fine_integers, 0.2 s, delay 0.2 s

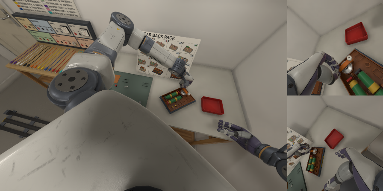R 443 -136 146, -18 89 -41, 79 -11 -60, 96, tips 15 -12 123, 21 106 124, 4 106 125, -13 107 122, -28 104 102. L 571 148 67, 0 0 -100, -88 48 0, 9, tips 18 -34 124, 24 -56 124, 5 -60 125, -11 -43 56, -22 -42 51. Base. Head 47 60. Camera 94 48 630, 33 36 -87, 74 -68 0
44307,-13551,14635,-17437,-10133,-4164,9600,1499,-1207,12306,2108,10568,12423,397,10635,12531,-1252,10672,12161,-2813,10440,10221,57123,14834,6691,-15997,27032,-82,895,1807,-3405,12356,2414,-5578,12406,548,-6023,12495,-1051,-4305,5607,-2185,-4199,5091,0,0,0,8264,10553

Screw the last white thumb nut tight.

44329,-13515,14631,-17440,-10132,-4161,9600,1492,-1200,12307,2112,10562,12425,393,10631,12533,-1256,10666,12164,-2815,10434,10224,57231,15045,6670,-15984,27032,-65,2391,1542,-2726,12359,2413,-6694,12496,549,-6579,12493,-1051,-4205,6057,-2135,-4099,5441,1,2,3,8259,10552
